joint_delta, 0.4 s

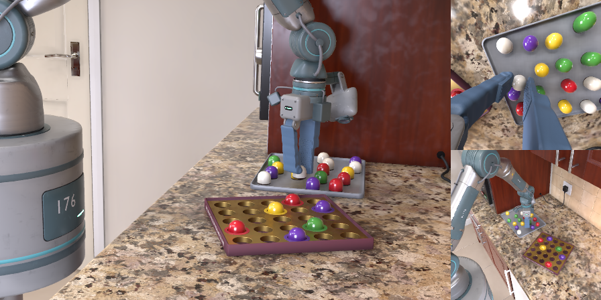R joints -26 44 97 0 39 54, 551 248 39, -1 0 -100, 48 88 -1, 24. Torso joints 285. Camera 727 -976 361, -26 94 -23, 96 27 2

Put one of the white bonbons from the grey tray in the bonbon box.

R555422554499524460499
